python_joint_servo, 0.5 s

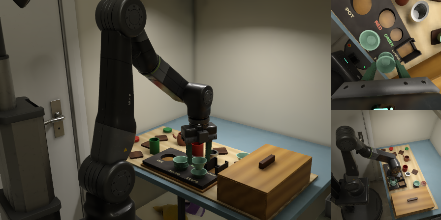R joints -12 19 109 0 52 -57, 410 8 96, 0 0 -100, 93 -36 0, 54. Torso joints 397. Base. Camera -339 -805 641, 57 76 -32, 79 -61 -3
arm.servo_j([-0.209, 0.325, 1.907, 0.001, 0.910, -0.991])
arm.gripper.move(0.054)
torso.move(0.397)
base.move(0.000, 0.000, 0.000)

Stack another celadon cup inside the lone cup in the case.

arm.servo_j([-0.210, 0.379, 1.939, 0.001, 0.823, -0.990])
arm.gripper.move(0.049)
